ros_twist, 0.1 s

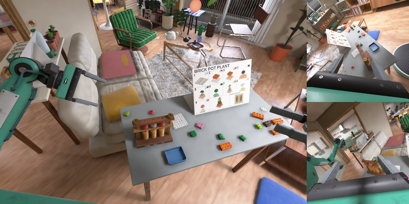R 414 -295 1222, 43 90 -7, 83 -42 -35, 110. L 500 254 1175, 20 -82 -53, -80 18 -57, 80. Base. Head 7 47. Camera 132 10 1550, 67 8 -73, 12 -99 0

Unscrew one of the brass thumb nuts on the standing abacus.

right_twist: {linear: {x: 0.000, y: 0.000, z: 0.000}, angular: {x: 0.00, y: 0.00, z: 0.00}}
right_gripper: {position: 0.110}
left_twist: {linear: {x: 0.035, y: -0.082, z: -0.128}, angular: {x: 1.12, y: -0.75, z: -0.90}}
left_gripper: {position: 0.076}
cmd_vel: {linear: {x: 0.000, y: 0.000}, angular: {z: 0.00}}
head: {pan: 0.00, tilt: 0.00}
